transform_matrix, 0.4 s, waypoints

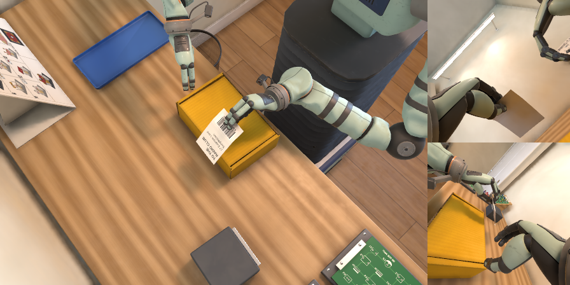R 500 -128 151, 15 20 -97, 55 80 25, 36, tips 13 15 104, 18 64 105, 4 64 105. L 511 38 170, 91 -6 -41, -41 3 -91, 0, tips 13 -38 103, 18 -46 105, 4 -47 105. Base. Camera 790 319 979, -25 -31 -92, -76 65 -1
right matrix: -0.819 0.554 0.150 0.500 0.574 0.795 0.196 -0.128 -0.011 0.246 -0.969 0.151; gripper: 0.036; thumb: 0.013 0.015 0.104; index: 0.018 0.064 0.105; middle: 0.004 0.064 0.105
left matrix: -0.069 -0.406 0.911 0.511 -0.998 0.030 -0.062 0.038 -0.002 -0.914 -0.407 0.170; gripper: 0.000; thumb: 0.013 -0.038 0.103; index: 0.018 -0.046 0.105; middle: 0.004 -0.047 0.105
base: 0.000 0.000 0.000

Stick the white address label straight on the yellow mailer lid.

right matrix: -0.819 0.554 0.147 0.500 0.573 0.796 0.196 -0.128 -0.008 0.245 -0.969 0.150; gripper: 0.037; thumb: 0.013 0.014 0.104; index: 0.018 0.064 0.106
left matrix: -0.073 -0.407 0.911 0.492 -0.997 0.032 -0.066 -0.013 -0.002 -0.913 -0.408 0.167; thumb: 0.014 -0.049 0.099; index: 0.017 -0.037 0.101; middle: 0.004 -0.044 0.103
